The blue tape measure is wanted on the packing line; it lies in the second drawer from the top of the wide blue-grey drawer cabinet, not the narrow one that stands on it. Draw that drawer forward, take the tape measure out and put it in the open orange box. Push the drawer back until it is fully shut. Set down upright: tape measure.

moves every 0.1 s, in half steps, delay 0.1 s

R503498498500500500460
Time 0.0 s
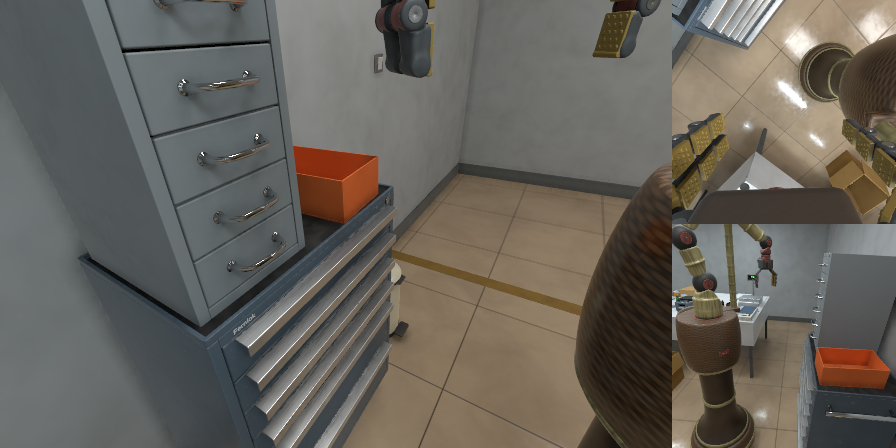C530 R531506307500600500598500521132e624389322

R503502505499500503460
R505512516500502504460
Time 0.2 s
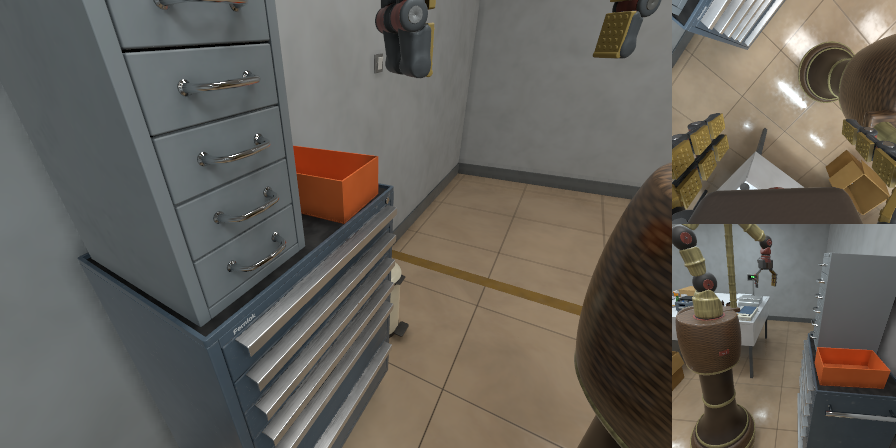C530 R531507307500600499598501521132e624389322

R506528532502504511500
R507544548502504518500
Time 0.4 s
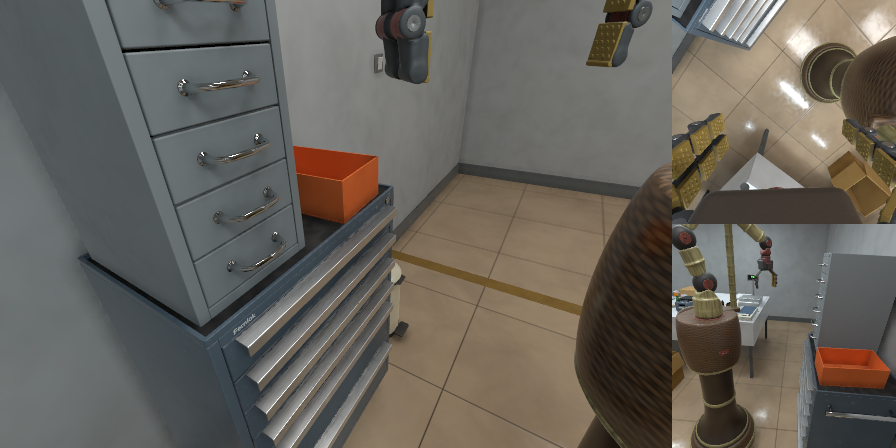C530 R531510311495600500598504519129e626390322

R511558565502506522500
R511568576503508527460
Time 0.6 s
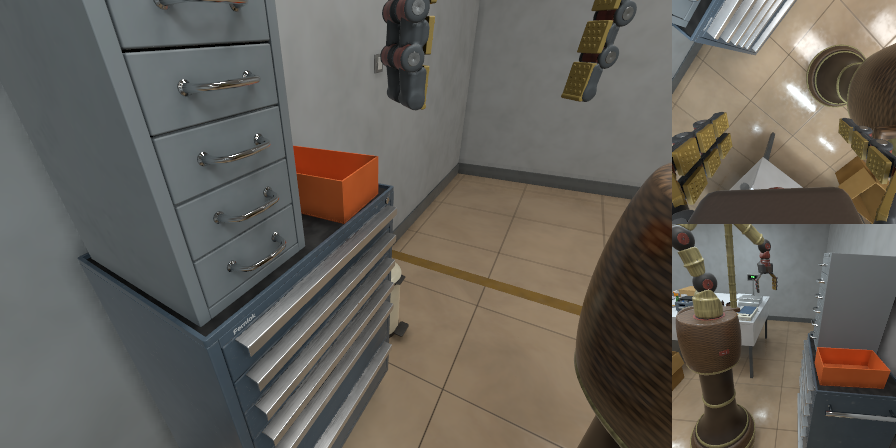C530 R532515316490599500598510518118e628390323

R511576583504508528460
R510578586504508528460
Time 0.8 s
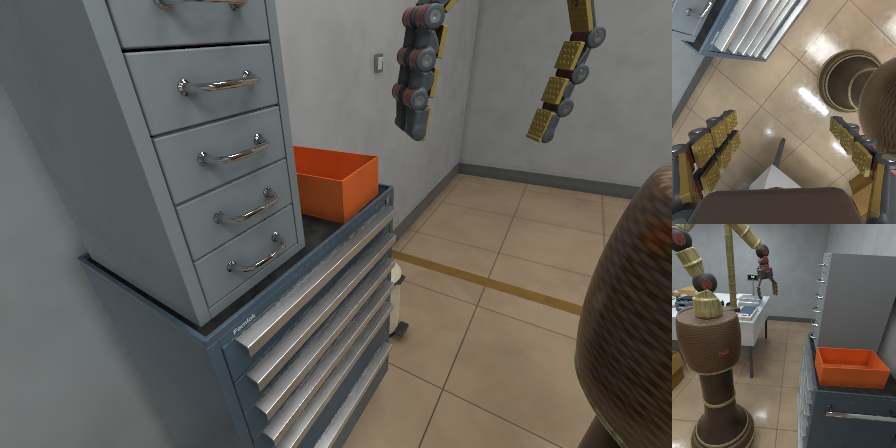C530 R533523325480598501597519515100e630392323

R510578586504508528460
R510578582503508531460
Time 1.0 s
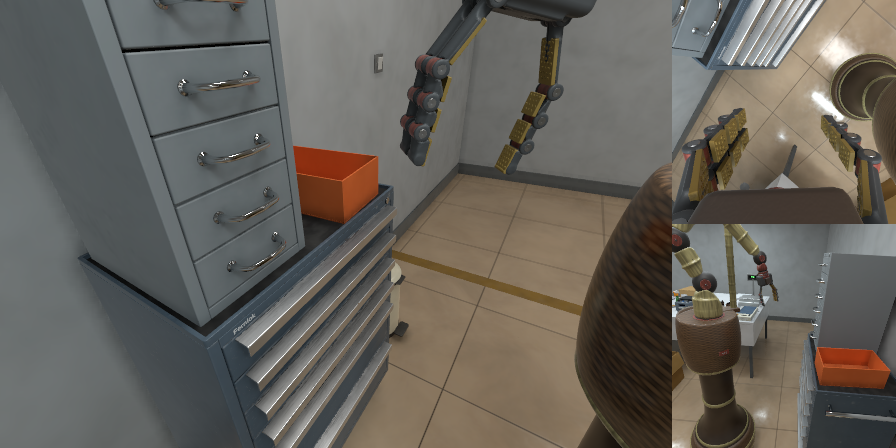C530 R533531333471596502595528512082e630393323

R510570575504506528468
R509556563505506523500
